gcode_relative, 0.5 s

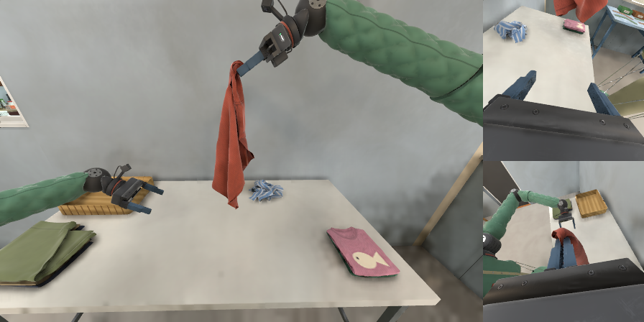R 650 2 1490, -1 82 -58, 100 1 0, 3. L 649 340 1051, 3 -88 -47, -100 -4 0, 101. Base. Head 0 25. Camera 154 3 1458, 90 0 -43, 0 -100 0

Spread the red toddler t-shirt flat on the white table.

T1 G91 G1 X0.0 Y0.0 Z0.0 A0.0 B0.0 C0.0 S1.5
